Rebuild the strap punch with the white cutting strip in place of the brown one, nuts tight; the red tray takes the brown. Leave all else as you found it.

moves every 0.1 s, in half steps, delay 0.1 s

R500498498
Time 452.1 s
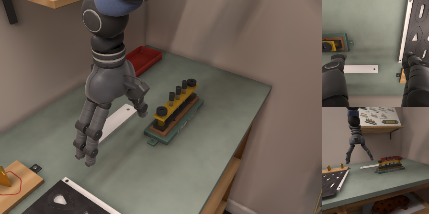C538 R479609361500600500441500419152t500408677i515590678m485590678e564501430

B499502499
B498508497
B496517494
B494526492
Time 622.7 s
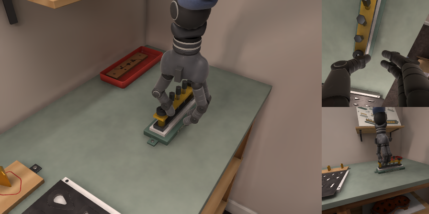C538 R516613383499600501594501465028t500476675i515527678m485526678e623499378

R460500497t500496501
R466498516e468502502
R478498534t500493502e480502502
R491498543t500492502
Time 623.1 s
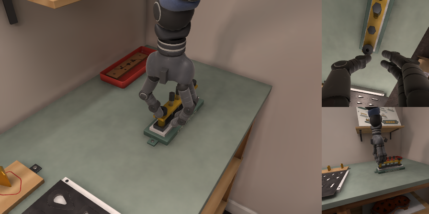C538 R508613383500600500594500466027t500477675i515527678m485526678e616498378

R502502534t500494502
R507502513
Rt500501500
Rt500503500
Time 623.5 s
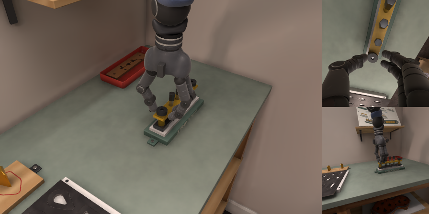C538 R507614389499600500594501466037t500467678i515527678m485526678e614499378

R504496498t500504499
R515498512t500505499
R530498523t500506498
R540498517t500507498
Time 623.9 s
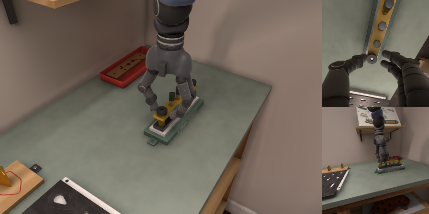C538 R509614390499600500594501466037t500467678i515527678m485526678e615499378

R544498499t500509498
R539496476t500509498
R527496459t500510498
R505496452t500504499e504494496
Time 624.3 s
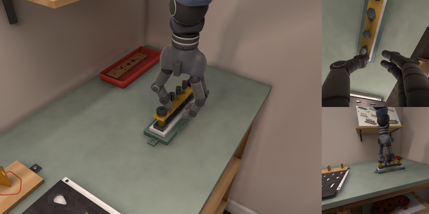C538 R517614390499600500594501465030t500474676i515527678m485526678e623500379

R486496450e489492495
R472498461t500497501
R462500478t500495501
R460498499
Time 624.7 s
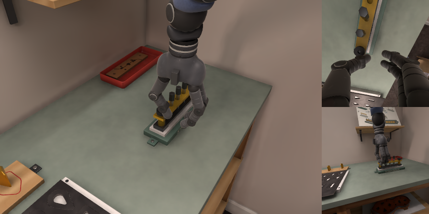C538 R514614381500600501594501466028t500476676i515527678m485526678e622498378

R462496514t500495501
R468494518t500492502
R472492519t500489503
R483494522t500488503
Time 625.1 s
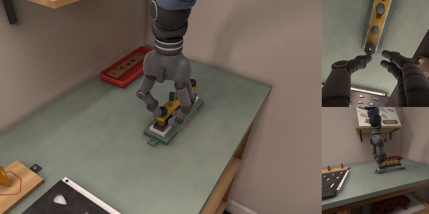C538 R507613383500600500594500466029t500475675i515527678m485526678e614498378

R493496523t500501501i500497500m500497500
R500502520t500508498i500495499m500495499e500504504
R500506516t500504499i500497500m500497500
R501506508t500506499i500496500m500496500
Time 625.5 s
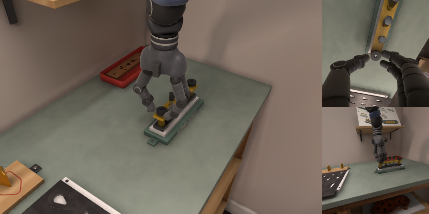C538 R505613389500600500594500466027t500474676i515524678m485523677e612499378

R500504502t500503501i500496501m500497501
Rm500496501
R500498496502506500500t500504500i500499500m500496500
R500498498500540500500t500506498i500495498m500495498
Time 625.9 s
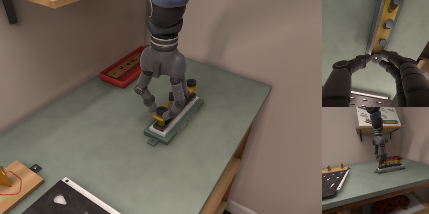C538 R505614390500600500594500465021t500477677i515521679m485520679e612499378

R500498498500576500500t500517493i500487495m500488495e504522517
R500498498500594500500t500526488i500480492m500481492
R500498498500598500500t500524489i500482493e504524519
R502496498500602500500t500525488i500480492m500480492
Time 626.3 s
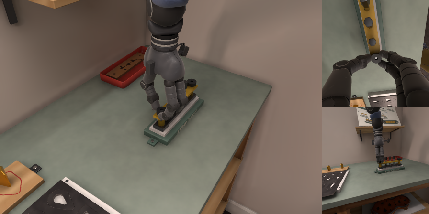C538 R505615390500600500563500422017t500479676i515519678m485518677e612502381

R502496496502596500500
R500496496500560500500m500481492
R500496496500524500500
Re498500500
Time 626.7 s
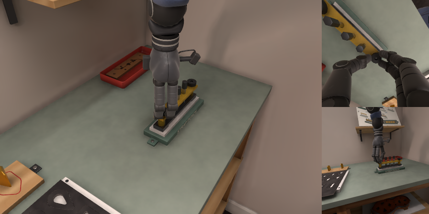C538 R506614390499600500515500401018t500479676i515519677m485519678e613506384

hold
hold
Rt500520492i500486495m500485495
R500494496500494500500t500507498i500495499m500495499
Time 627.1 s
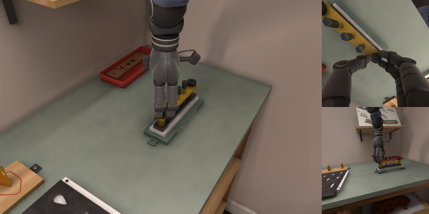C538 R506614390500600500514500401018t500479676i515519677m485519678e613506383

R498494496500460500500t500499500i500501500m500501500
R498496496500424500500t500498500i500502500m500502500e495486489
R498496496500402500500t500497500i500503500m500504500
R496496496502398500500t500496500i500504500m500505500
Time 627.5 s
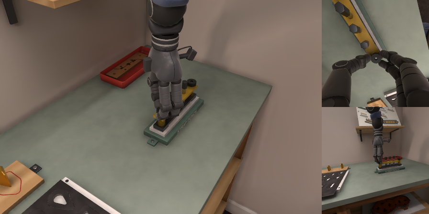C538 R505614390500600500549500413022t500477676i515521678m485520678e613504382

R498498496502398500500e496480485
R498498496500400500500t500502500i500498500m500498500
R500496496500428500500t500505500i500495500m500495500
R500498498500468500500
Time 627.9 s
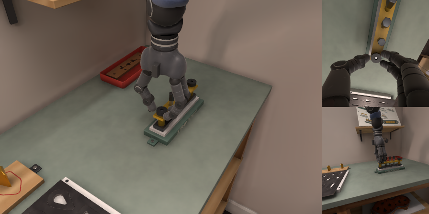C538 R505614390500600500594501467026t500475677i515523678m485523678e612499379

R500500498t500505500i500495500m500496500
Rt500506497i500495498m500496498
R500498498500530500500t500515494i500489496m500489496e501508506
R500498498500570500500t500523489i500482492m500482492
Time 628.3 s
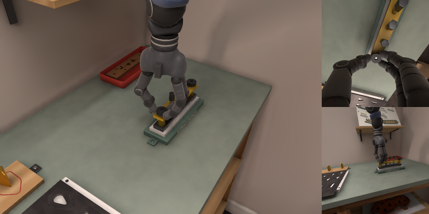C538 R505614390499600500596501472019t500478676i515520678m485519678e612499378

R500498498500594500500m500483493e504524519
R500498498500602500500t500523489i500483493m500482493
R500496496500604500500t500524488i500483493m500481492e504524519
R500496496500604500500t500525488m500480492
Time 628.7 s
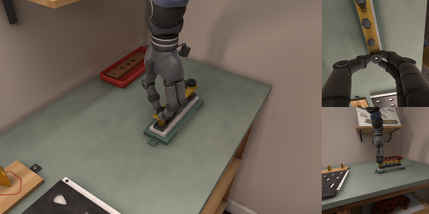C538 R505615390500600500559500419017t500479676i515517677m485519677e613503381

R498496496500596500500t500526487m500478491
R494496495500560500500t500527487i500485493m500475490
R492496495502524500500i500487494m500473489
hold
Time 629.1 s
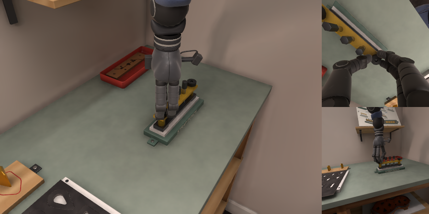C538 R507615390500600500510500401015t500480675i515513676m485522678e614507384

hold
Rt500519492i500491496m500480493
Rt500506498i500497499m500494498
Rt500499500i500501500m500501500
Rt500498500i500502500m500502500
Rt500497500i500504500m500503500
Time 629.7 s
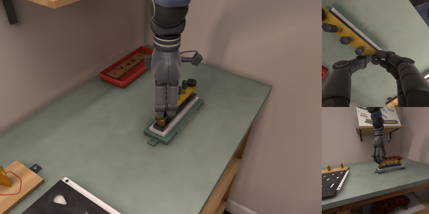C538 R507615390500600500509500400018t500478676i515514677m485523678e614507384

Rt500496500i500505500m500504500
Rt500495500i500509500m500503500
Rt500494501i500510501
Rt500497501i500510501
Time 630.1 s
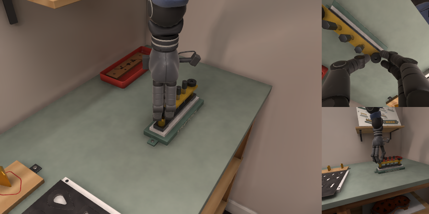C538 R505615390500600501509501400029t500474676i515522677m485527678e613507384

Ri500504501
Ri500500501
hold
R500492498
R500476498e503490492
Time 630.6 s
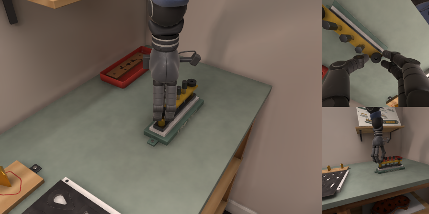C538 R505614390499600501509501400034t500471676i515528678m485527678e613507384

R498452496t500498500i500501500m500502500e504478484
R499426490e502448462
R498408482t500495500i500505500m500505500e502432446
R498406466t500492500i500509500m500508500e504440450
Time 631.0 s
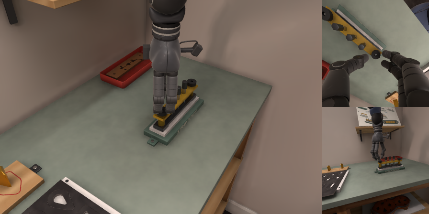C538 R505606390499600501509501400035t500470677i515528678m485528678e614501380

R497414453t500496500i500505500m500504500e503452458
R499434458t500491500i500509500m500509500e501454458
R498452466e499456458
R498474480e499474474
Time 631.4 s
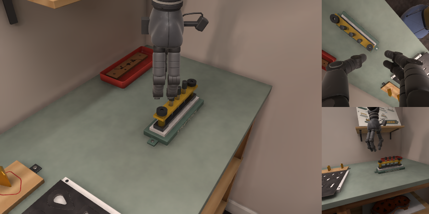C538 R505589382499600501509501400049t500464677i515535679m485534678e615488369

Re499494494
hold
hold
hold
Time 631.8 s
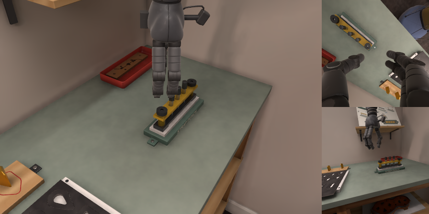C538 R505586380499600501509501400059t500458677i515540679m485540678e615485365

hold
hold
R500498496
hold
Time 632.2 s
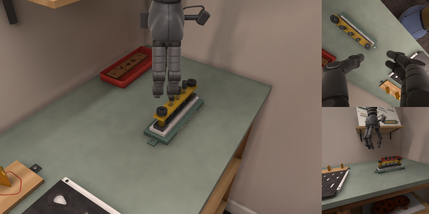C538 R505586380499600501509501400059t500458677i515540679m485540678e615485365

hold
hold
hold
hold
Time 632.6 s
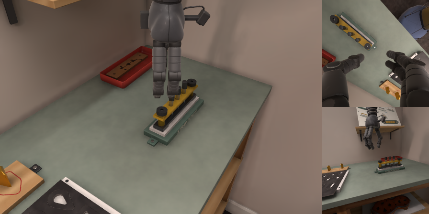C538 R505586380499600501509501400059t500458677i515540679m485540678e615485365

hold
hold
hold
hold
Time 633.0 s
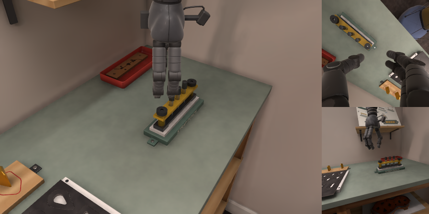C538 R505586380499600501509501400059t500458677i515540679m485540678e615485365

done
